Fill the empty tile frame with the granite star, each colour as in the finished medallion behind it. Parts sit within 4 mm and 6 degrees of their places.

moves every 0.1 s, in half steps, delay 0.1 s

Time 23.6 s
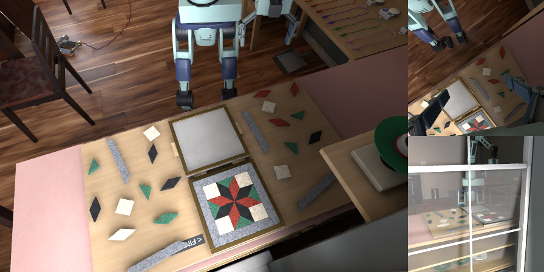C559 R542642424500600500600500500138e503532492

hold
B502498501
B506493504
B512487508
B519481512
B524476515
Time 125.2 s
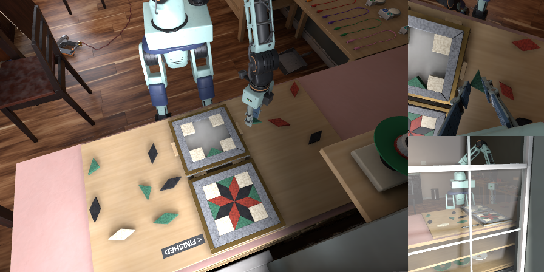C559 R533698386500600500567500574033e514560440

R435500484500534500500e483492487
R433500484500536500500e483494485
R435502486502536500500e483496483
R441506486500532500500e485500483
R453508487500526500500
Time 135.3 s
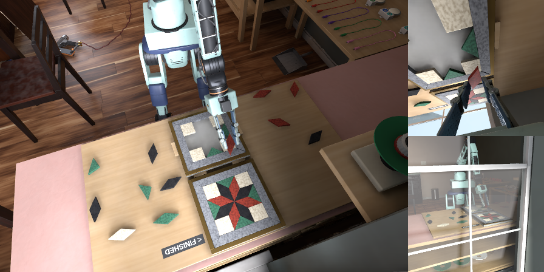C559 R510697362521582446593500536033e483555420

R422508505500504500500
R446514505
R472516502500502502500
R490514499
hold
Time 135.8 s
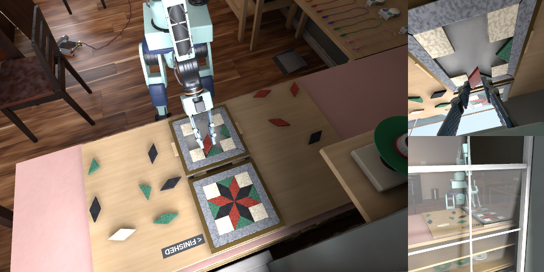C559 R492699364519582446594500533033e470555416

hold
hold
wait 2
R500502500
hold
R500506502
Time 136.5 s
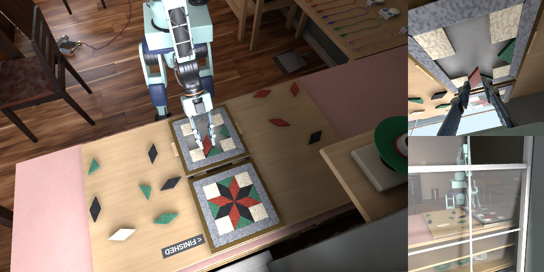C559 R491701364519582446594500533033e470556415

R500508502
R500510500
R500512500
R500510498
R502504494
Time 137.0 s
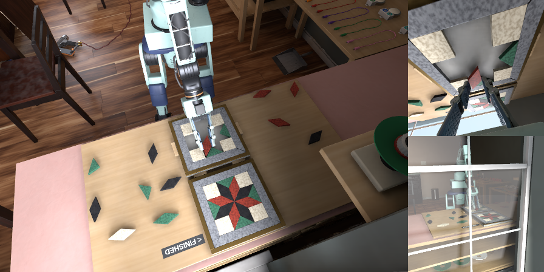C559 R491703364519582446594500533033e471558413

R500500494
R500500498
R500500498
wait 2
R500500498500500500511
hold
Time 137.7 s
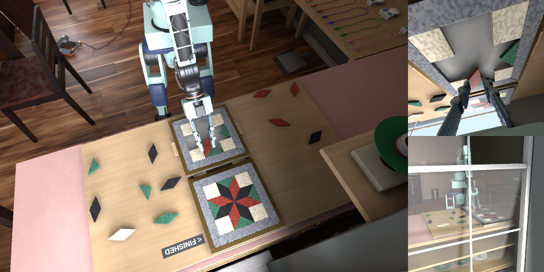C559 R491703363519582446594500533033e471559413

hold
hold
R496496498
R490484493504498502500
R477478483508494502500
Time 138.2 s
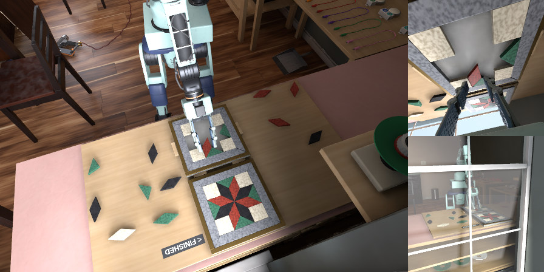C559 R491703363519582446594500533044e471558413

R458484467514492505500
R437494452520490507500
R421498441523488509500
R414500437525488512500
R412500435525488512500
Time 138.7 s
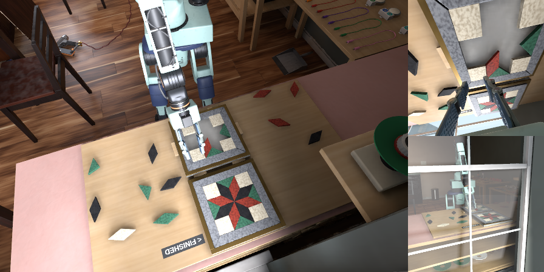C559 R478700353517590460591500541044e454556414

R412500435525486512500
R412500437525486514500
R414500437523488513500
R414502435523488515500
R419506439521488515500
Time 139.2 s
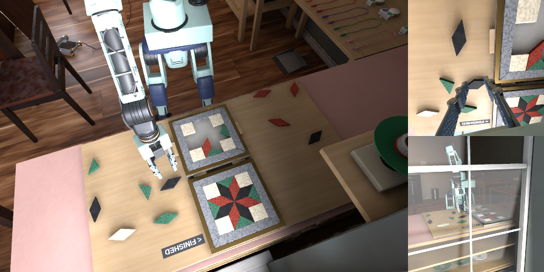C559 R453700334510598485586500552044e434569407

R435512448515490513500
R456516463512492509500
R479520481506496506500
R492516494
R498506500
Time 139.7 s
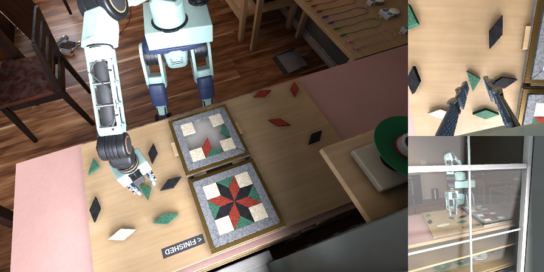C559 R437704323501600500581499559044e433587398

hold
hold
hold
hold
R502504498
R500510498
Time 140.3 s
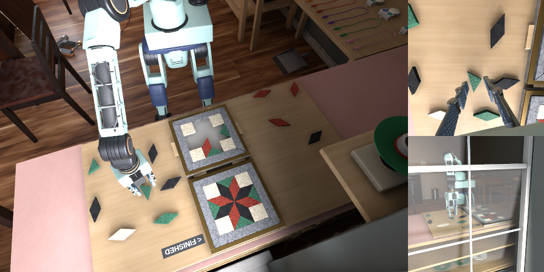C559 R437704323500600500581500559044e433587398

R500518500
R500524502
R500518500
R500510500
hold
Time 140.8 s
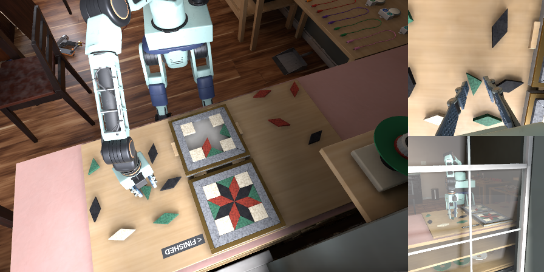C559 R437709323500600500581500559044e433590397

hold
hold
R500500500500500500480
hold
hold
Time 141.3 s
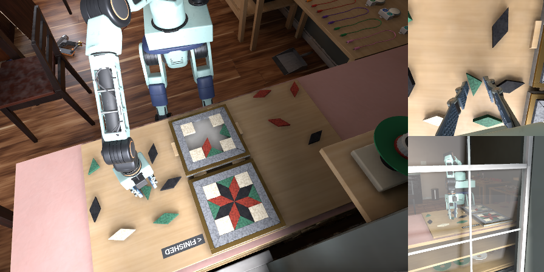C559 R437709323500600499581500559040e433590396

hold
hold
hold
R500490500
R500474500
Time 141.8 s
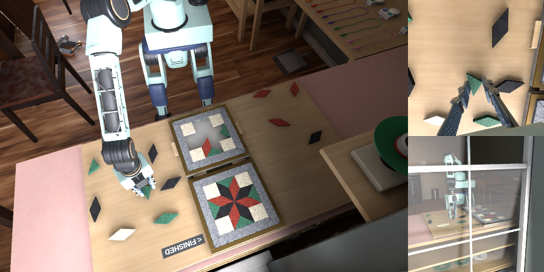C559 R437709323500600500581500559033e433590396

R508458508500502500500
R521450525502506500500
R537458546502510500500
R554474565502512500500
R566488578500514500500
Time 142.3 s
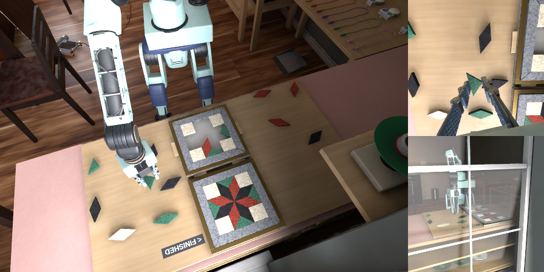C559 R443699330500600500584500554033e435579401

R567496582500514500500
R567500582502514500500
R567500582502514500500
R567500580502514500500
R567502582502514498500
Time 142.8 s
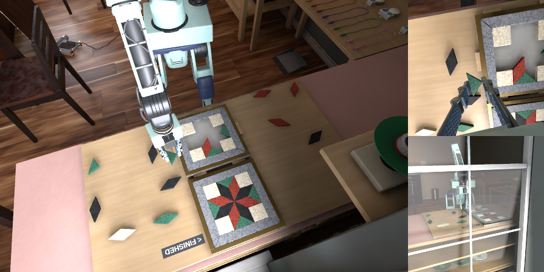C559 R462698352499600499591501542033e446563409

R562504576502512498500
R550508563502510500500
R536512542502508500500
R519516519
R506514506
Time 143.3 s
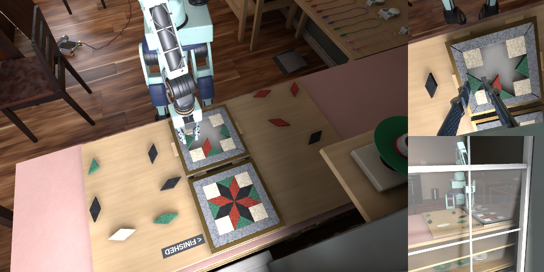C559 R476700369500600500594500533033e457556414

hold
hold
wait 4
R500502498
R500506498
R498510500
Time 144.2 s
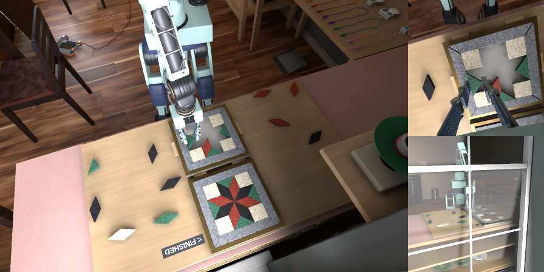C559 R476701369500600500594500533033e458557413

R498510500
R500510500
R500508500
R498504500
R496500500
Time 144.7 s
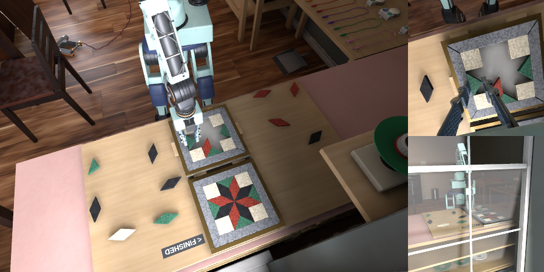C559 R476704369500600500594500533033e458559411

R496500500
hold
hold
R500500500500500500511
hold
hold
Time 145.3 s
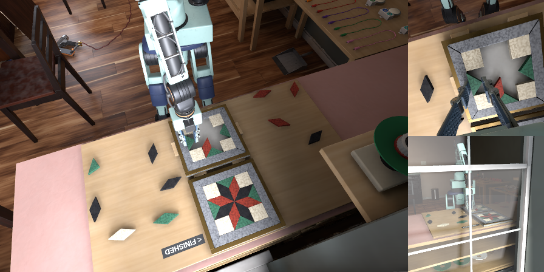C559 R476704369500600500594500533033e458559411

hold
R494494500
R486480497500502500500
R468476492500506500500
R445482485500508500500
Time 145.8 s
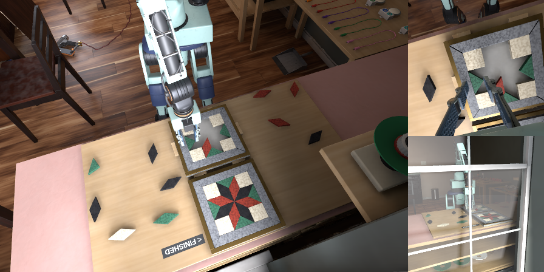C559 R474702368500600500595500533044e457558412

R419492479500510500500
R401498476500512500500
R393500474500514500500
R393500472500514500500
R393498472500514500500
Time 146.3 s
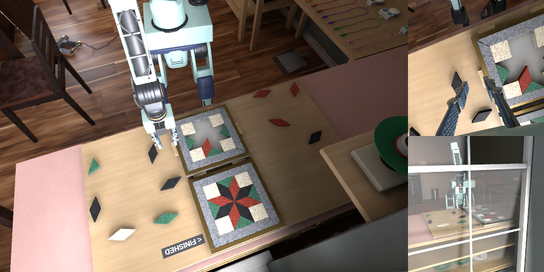C559 R451700363500600500597500523044e443558413

R393500474500514500500
R391500474500512502500
R391500472498512502500e442524503
R393500472498514500500
R391500472500514500500
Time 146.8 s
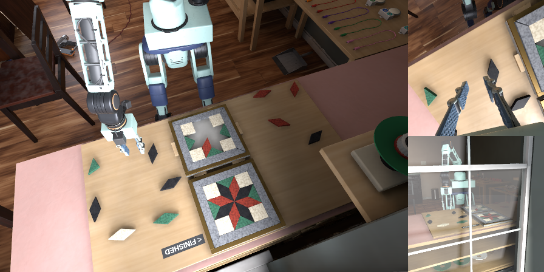C559 R422700355500600500599500510044e427564413

R393500472500514502500
R393502474498514502500
R403506476498512502500
R419512479500510502500
R447518485500508500500
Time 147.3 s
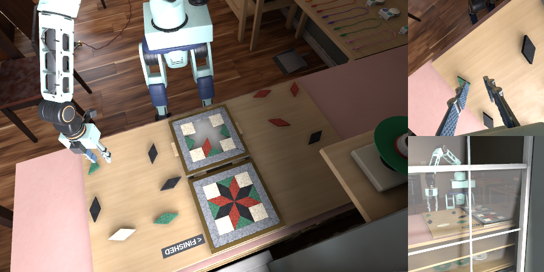C559 R392700348500600500600500497044e414574413

R474520492
R492516498
hold
hold
R500500500
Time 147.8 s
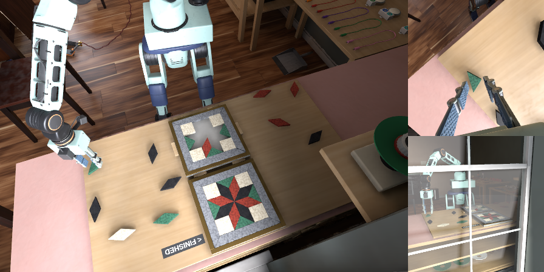C559 R385705346501600500600499493044e410581411

hold
hold
R500504500
R500510500
R498518500
R498522500
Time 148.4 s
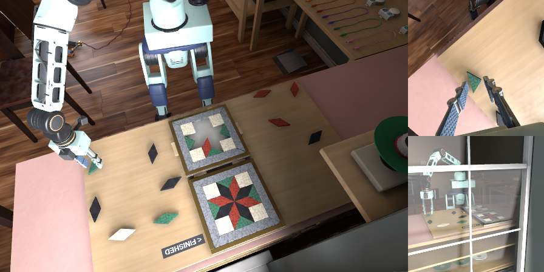C559 R385706346500600500600500493044e410581411

R500518500
R500510500
R500504500
hold
hold
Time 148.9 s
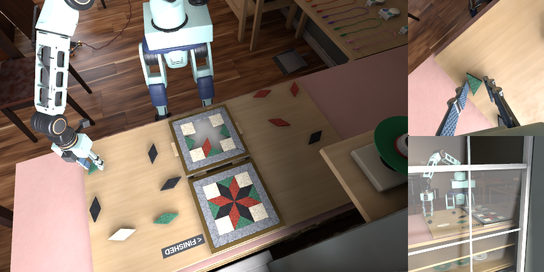C559 R385709346500600500600500493044e410584410

hold
R500498500500500502481
hold
hold
hold
hold
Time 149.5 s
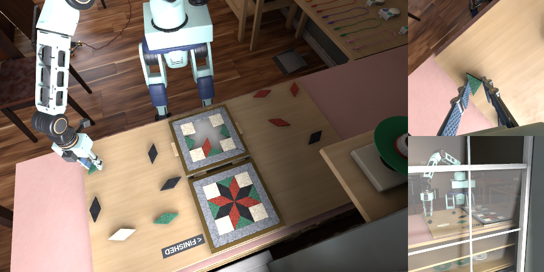C559 R385709347499600500600501493033e410583410

hold
R500492500
R500474500500502498500
R512458505500508498500
R531452516500516500500
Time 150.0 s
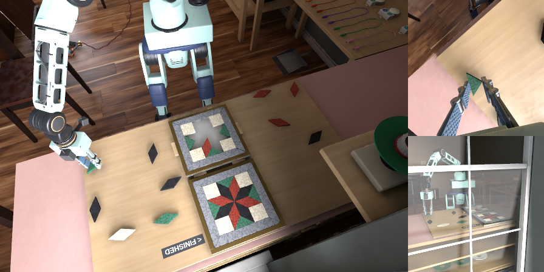C559 R385705347500600500600500492033e411582411

R559458525500522500500
R582474535500528500500
R596490542502532500500
R600498544502532500500
R600500544500532498500
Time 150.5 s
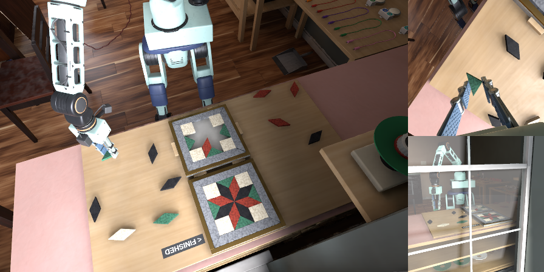C559 R405698355499600499595500467033e422566414

R598500544500530498500
R599500546502532498500
R600500544502532500500e560472508
R600500542500530500500
R602500544500530498500
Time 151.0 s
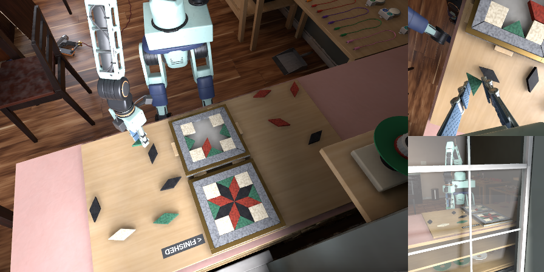C559 R433698367499600499580500441033e439556416

R598500544502532498500
R598500542502532500500
R600500542500532500500
R602500544500532498500
R600500544500530498500
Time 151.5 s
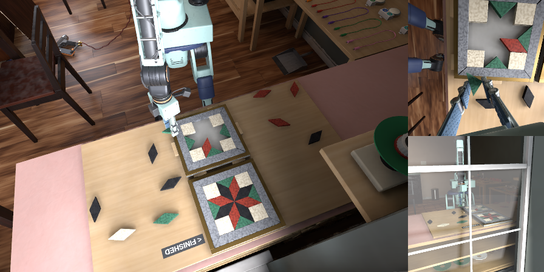C559 R460698379500600499559500419033e459550420

R598500544502530500500
R590504539502528500500
R578508533500524498500
R553512523500518498500
R525516512500510500500
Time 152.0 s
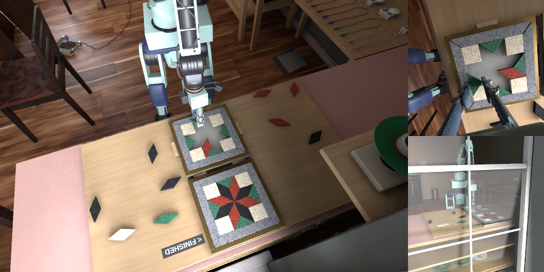C559 R485699390500600500536500407033e478548425

R508514502
R502508500
R500500500500500498500
hold
hold
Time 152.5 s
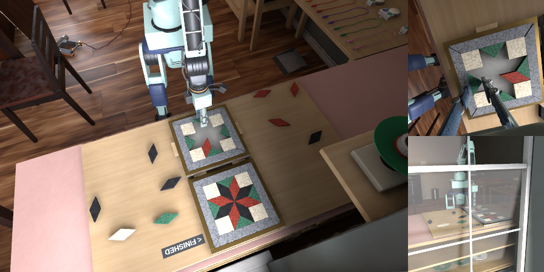C559 R486701390500600500533500406033e480550424

R500500500
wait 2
R500502500
hold
R500504500
R500508500
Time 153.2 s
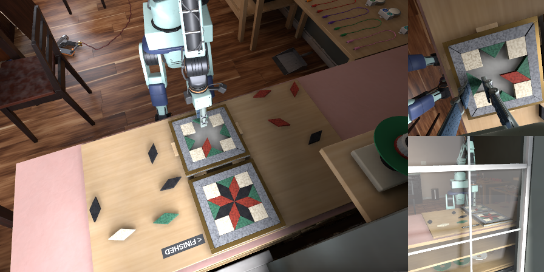C559 R486702390500600500533500406033e480550424

R500510500
R500510500
R500508502
R500504504
R498502504
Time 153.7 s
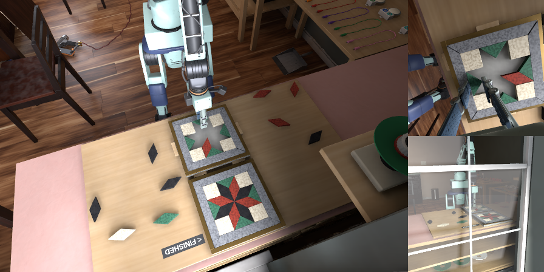C559 R486704391500600500533500406033e481552422

hold
R500500502
hold
hold
R500500502500500500512
hold
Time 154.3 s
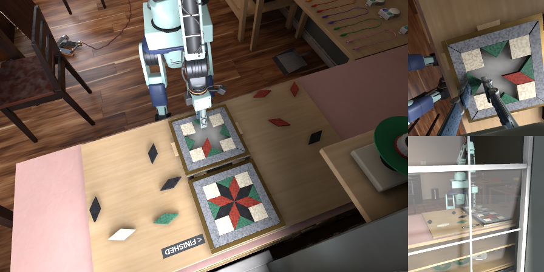C559 R486704391500600500533500406033e480552422

hold
hold
R498494496500498500500
R497482490500496500500
R489478475500492500500
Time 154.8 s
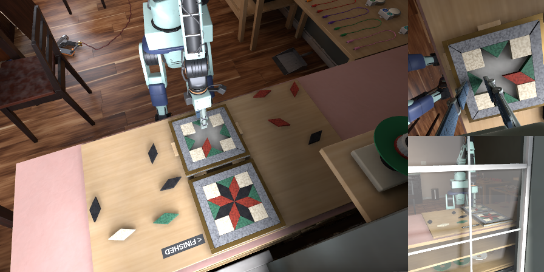C559 R486704391500600500534500406045e480551423

R481482455500486500500
R472490434500480500500
R465496422500478500500
R463500414500476500500
R461500412500474500500
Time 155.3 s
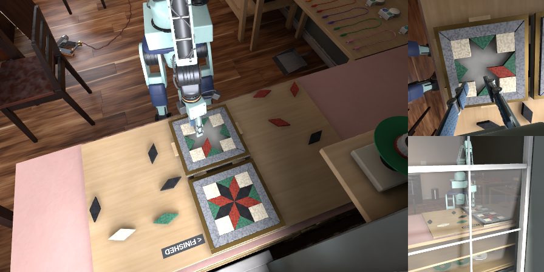C559 R480700377500600500547500412045e474552420

R461500412500474502500
R463498414500474500500
R463500412498474500500
R461500414498476500500e462540466
R461500412498474500500e462546464
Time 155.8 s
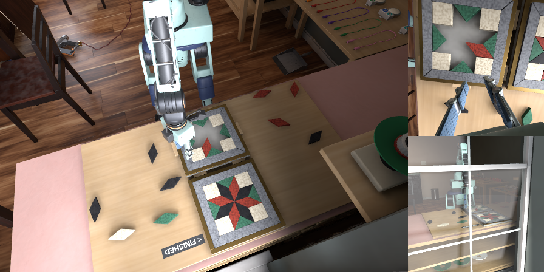C559 R469700353500600501568500426045e465562409

R461502412498474500500e466550464
R467508420498476500500
R472514434498480500500
R483518457498486500500
R493520482
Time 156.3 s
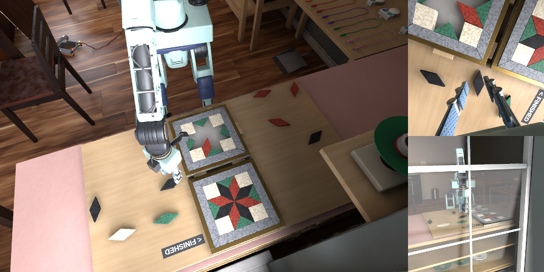C559 R459702331500600501583500444045e456576399

R498516496498498502500
hold
R500500500
hold
hold
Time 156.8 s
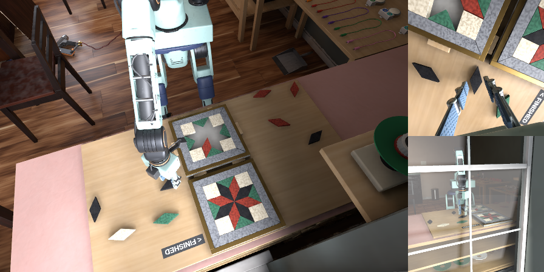C559 R458705328500600500584500446045e456580398

hold
R500504500
R500510500
R500518500
R500522500
R500518500
